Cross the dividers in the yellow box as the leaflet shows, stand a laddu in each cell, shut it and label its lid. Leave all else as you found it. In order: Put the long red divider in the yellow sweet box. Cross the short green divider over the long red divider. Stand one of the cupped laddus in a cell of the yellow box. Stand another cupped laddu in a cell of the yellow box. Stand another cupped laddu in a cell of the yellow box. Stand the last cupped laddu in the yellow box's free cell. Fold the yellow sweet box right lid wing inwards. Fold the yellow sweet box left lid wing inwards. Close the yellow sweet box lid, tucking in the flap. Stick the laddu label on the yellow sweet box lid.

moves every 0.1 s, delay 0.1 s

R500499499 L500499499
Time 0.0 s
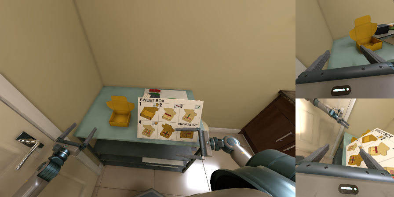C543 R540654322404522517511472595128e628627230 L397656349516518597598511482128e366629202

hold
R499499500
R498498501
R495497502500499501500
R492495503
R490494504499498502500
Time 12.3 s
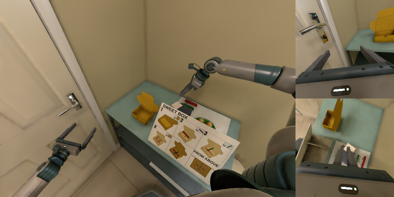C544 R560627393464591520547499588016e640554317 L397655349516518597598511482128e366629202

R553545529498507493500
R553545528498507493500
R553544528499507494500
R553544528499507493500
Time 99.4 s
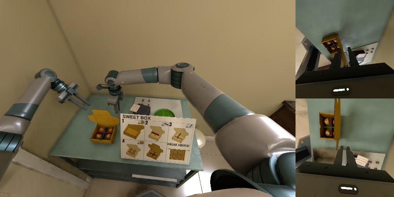C544 R448646370489599501514501599014e538566356 L400637370548588500518491598026e374592286

L493510488494495497500
L497505493
hold
R501499499
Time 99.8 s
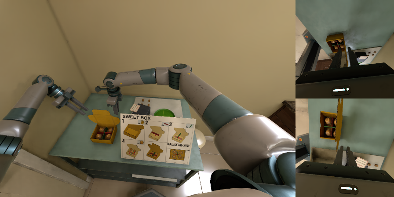C544 R447647370490600501510500600014e537567356 L397642366553585495510499599026e373594284

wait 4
R503499499 L503498499
R503499500
L503498500
hold
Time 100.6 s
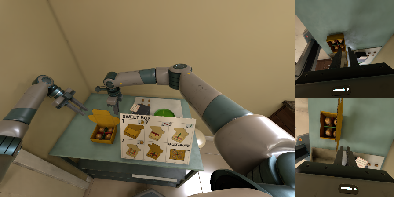C544 R447647370490600501510500600014e537567356 L397642366553585495510500600026e373594284

R502499499
hold
hold
L510510497
L518523496500499500500
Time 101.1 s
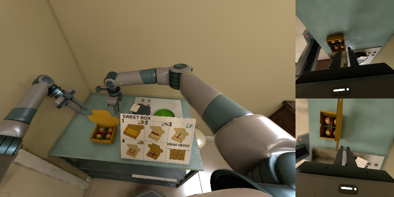C544 R447647370490600501510500600014e537567356 L397642366553585495510500600026e373594285

L527539495
L532547495
L534551495
R501500499 L533550496
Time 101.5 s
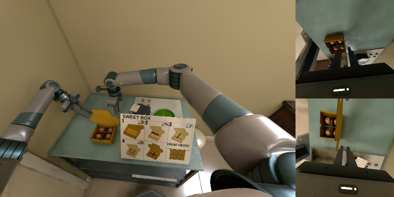C544 R447647370490600501510500600014e537567356 L403652365553585495509500600026e375600283

R500509498 L527540497500500500500
R499520497 L520529497
R498529496 L513517498
R498533496 L507508498500500500474
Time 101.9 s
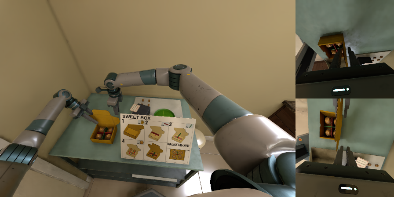C544 R447650369490600501510500600014e536568355 L412666364553585495509500600026e380608282

R497536495
R497536492
R500527484500500502500
R504515477501500504500e510510500 L501499499
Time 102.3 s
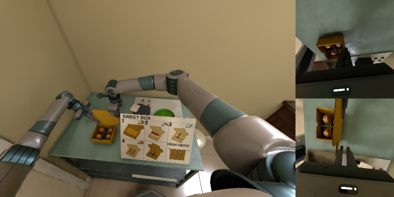C544 R446661368490600501510500600014e534575354 L413668364553585495509500600001e381609282

R505505475501500506500
R503501477501499507519
R497499484501499509500
R490498491501499510500
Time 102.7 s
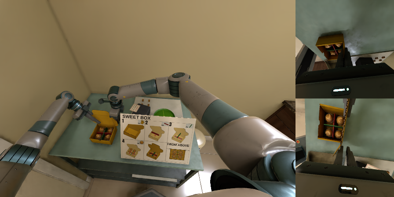C544 R446664362486599502510500600015e538577354 L413668364553585494511500599002e381609282

R483496495501500511500
R476493496500500512500
R472490498500500511500
R470490500500500510482
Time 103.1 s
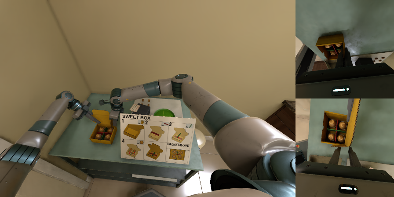C544 R442664360475597503509500600032e542579354 L413668364553585494510500600002e381609282

R469491503501500507500
R471493504
R478495503
hold
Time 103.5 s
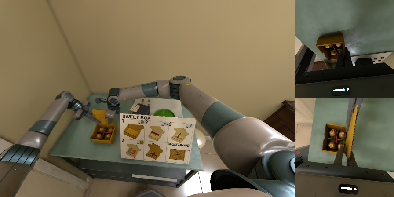C544 R432661360467594503509500600015e538580353 L413668364553585495509500600002e381609282

R496498501
hold
hold
hold
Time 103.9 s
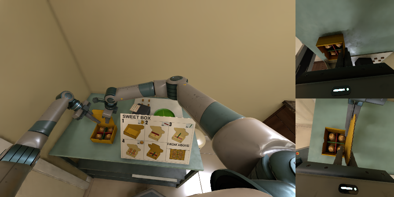C544 R429661361466594503509500600015e535580353 L413668364553585495509500600002e381609282

hold
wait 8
R503499499500500500515
R510497496
R520494494
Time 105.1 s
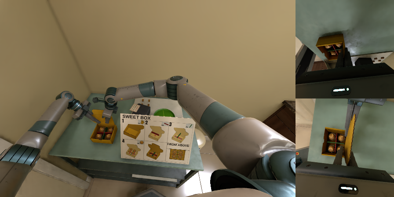C544 R429661361466594503509500600028e535580353 L413668364553585495509500600002e381609282

R531486494
R539476497
R536463501
R529456505e529473508
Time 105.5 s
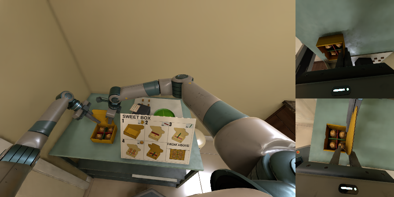C544 R437658360466594504509499600030e543579354 L413668364553585495509500600002e381609282

R517463505e517475506
R509477503e508485503
hold
hold
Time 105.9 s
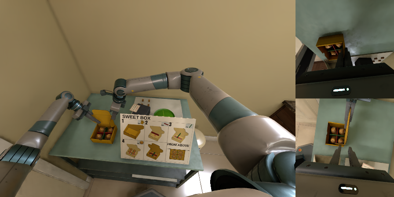C544 R444647361466594504509500600030e551571357 L413668364553585495509500600002e381609282

hold
hold
R493491499 L501499499500500500524
R484485499 L499497499500500500530
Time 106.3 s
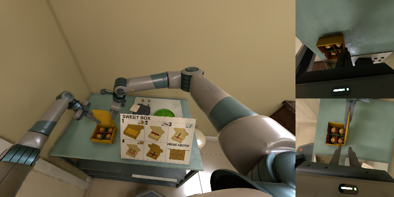C544 R444646362466594503509500600030e551571357 L413668364553585495509500600002e381609282

R472487500 L491484500
R464496501 L481469501
R466509501 L471453502
R472517500 L466444502
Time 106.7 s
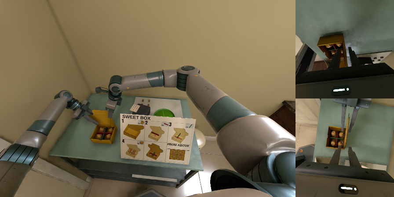C544 R437643362466594503509500600030e544570356 L411665364553585495509500600032e380608282

R484516500 L466441502
R493511500 L469445503
L478468509500500501500
R500502499500500501470 L488493517500500502482
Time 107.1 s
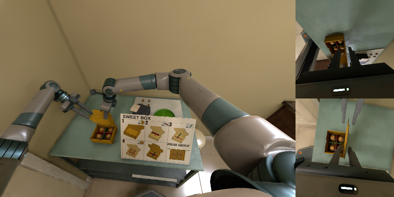C544 R430648362467594503509500600030e537573355 L400648365553585495509500600032e375599284

L497517523500500503500
L503529524501500504500
R501499500 L509534515
L514534505
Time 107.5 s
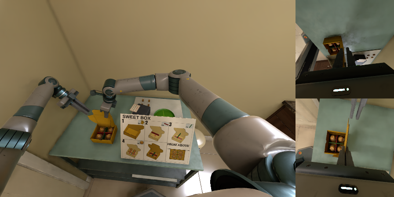C544 R430649362466594503509500600001e537573355 L397649371552586495509500600014e379593291

R501498499 L518535496
L518533491
L511524483500500500500
L503513476e487516480
